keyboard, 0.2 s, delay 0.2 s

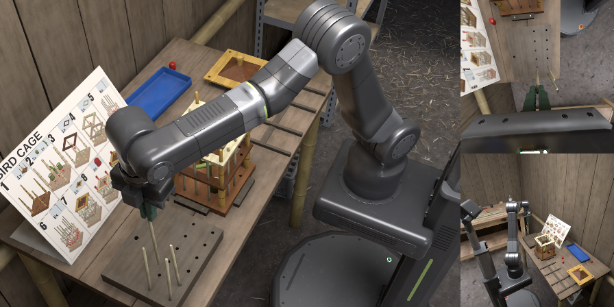R -158 833 586, 0 100 0, 89 0 -45, 6. Base. Camera 1081, 0 75 67, 100 0 0

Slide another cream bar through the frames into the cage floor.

> d18 r33 w28 x6
